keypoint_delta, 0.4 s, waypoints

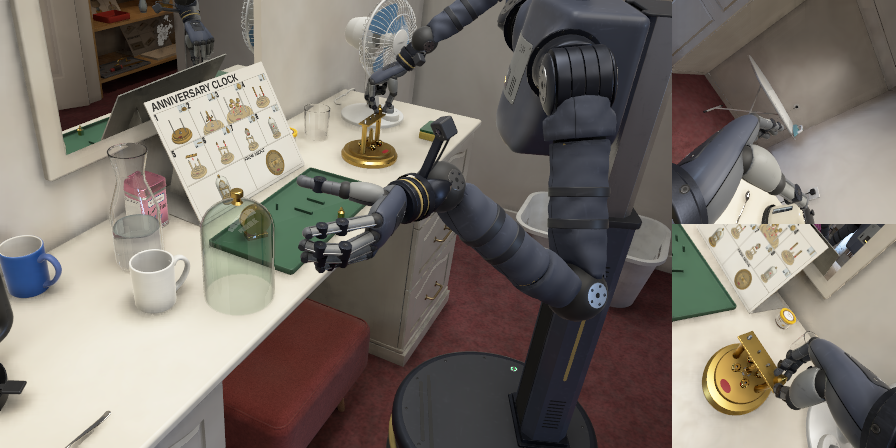R 161 626 1733, 0 100 0, -100 0 5, 9, tips 14 35 124, 24 58 126, 6 59 125, -10 40 62, -21 40 56. L -13 373 671, -99 -12 -11, -10 -10 99, 96, tips 15 12 123, 21 -106 124, 4 -106 125, -13 -107 122, -28 -104 102. Camera 762, 3 51 86, 100 -5 0

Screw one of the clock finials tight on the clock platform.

R500500500490500495509500504t501507498i498495499m500494498r500501496l500500497 L500500500
